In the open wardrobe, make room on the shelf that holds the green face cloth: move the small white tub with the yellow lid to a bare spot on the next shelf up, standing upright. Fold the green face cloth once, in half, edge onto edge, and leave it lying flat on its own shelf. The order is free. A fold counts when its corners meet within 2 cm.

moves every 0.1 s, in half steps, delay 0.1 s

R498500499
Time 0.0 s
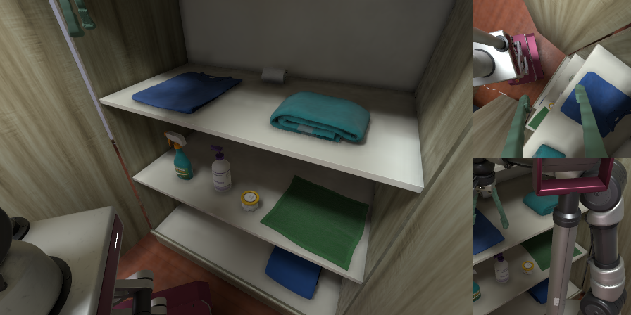C537 R416516390500600500473501596096e407453305

R497504501
R497518501e509522513
R496536498e509540513
R496548498e509550513
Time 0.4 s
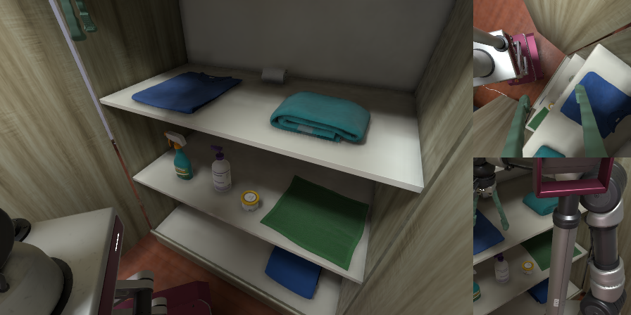C537 R416519390500600500473500596096e407454304

R496548500e509548513
R496546500e511546514
R496540500e511544514
R498532499e509542513
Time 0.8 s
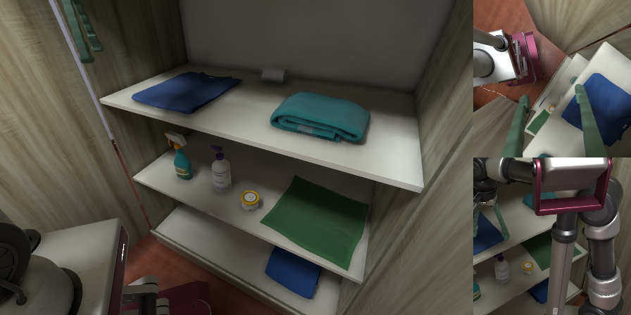C537 R416530390500600499473501596096e407463304

R498520499e509538513
hold
hold
hold
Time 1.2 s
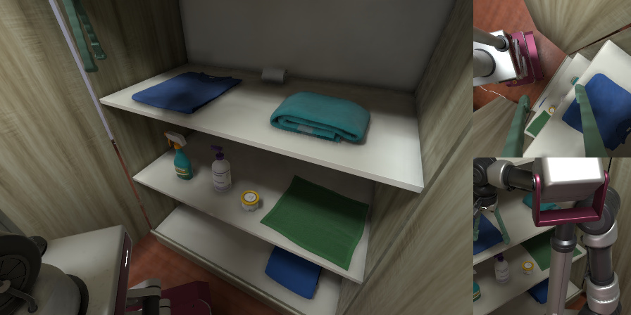C537 R416533390500600500473500596096e407470304

hold
hold
R503510493501504503500
R513522486504510506500
R532542471506518510500
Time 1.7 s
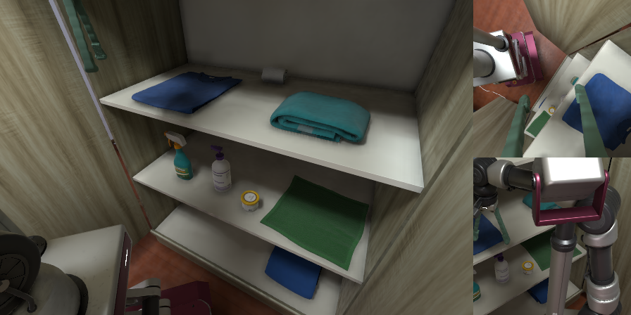C537 R417534390499600500474500597096e407470304

R544560459510526516500
R552566452511530519500
R557566452511530519500
R558566455509530518500
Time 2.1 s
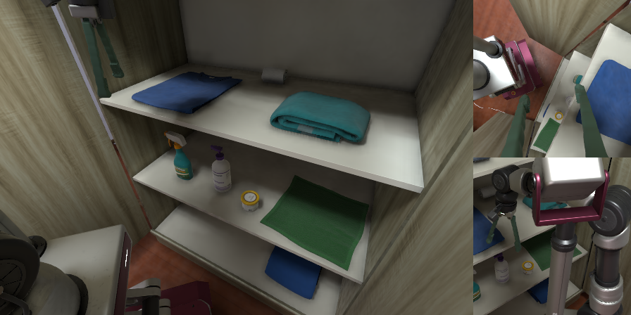C537 R426546382489599507492492599096e407468294

R559566456508530520500
R561564456508530520500
R564564455507530517500
R567562459507530517500
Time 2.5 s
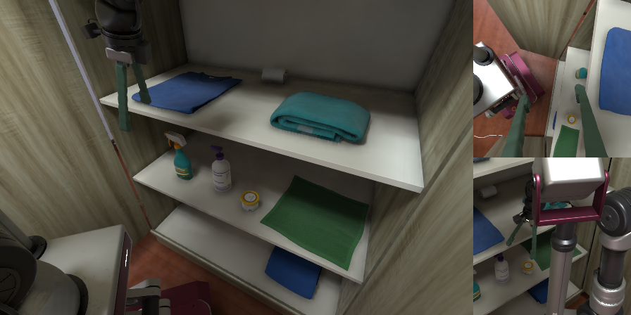C537 R439561372476595518517486598096e408468290

R569564463507532517500
R570564470508532515500
R568566475508532515500
R571570481508532515500
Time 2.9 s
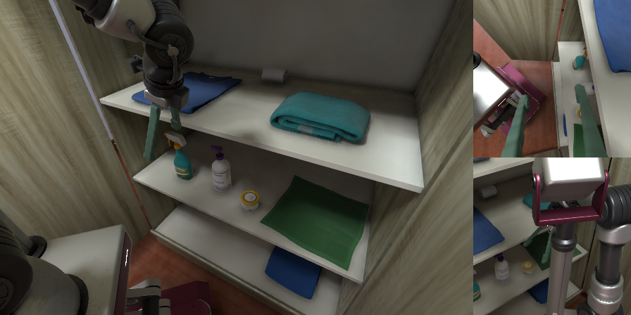C537 R454574364470590530541483590096e415469294

R571572486507534512500
R568574493508534511500
R566576497510534512500
R564578500510534512500
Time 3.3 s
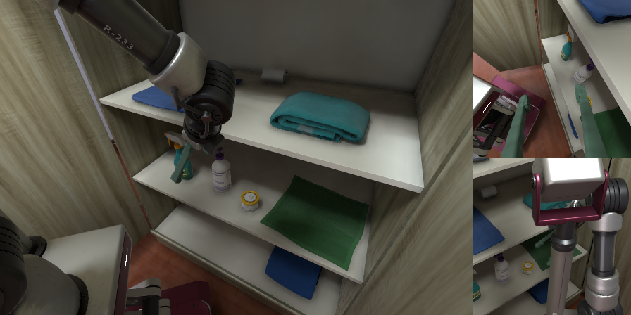C537 R470590361469584544564484575096e431473304

R564580500511534510500e612562548
R559578502511534510500e610568540
R558580504511534510500e609574531
R557580506512534508500e606578525
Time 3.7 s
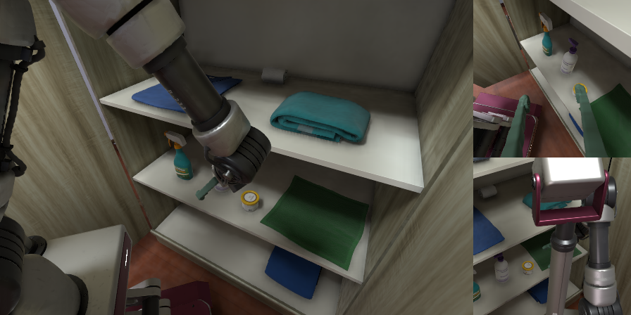C537 R484608362474578558582486556096e451483312

R553582510512536508500
R544580524510536507500
R536578535509536509500
R526574548509536509500
